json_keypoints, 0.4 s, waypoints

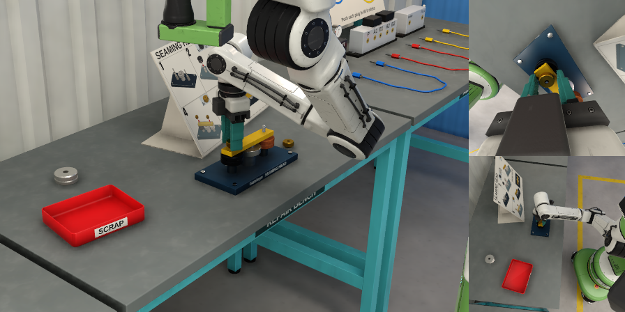R 553 -346 99, 0 0 -100, 69 -72 0, 40. Base. Camera 28 1107 797, 30 -85 -43, -94 -34 1
{"arm": {"points": [553.1, -345.7, 219.1, 532.1, -324.0, 99.1, 573.6, -367.2, 99.0]}, "base": [0.0, 0.0, 0.000]}

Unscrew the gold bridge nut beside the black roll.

{"arm": {"points": [552.7, -346.1, 219.6, 555.4, -316.1, 99.6, 550.2, -375.8, 99.5]}}
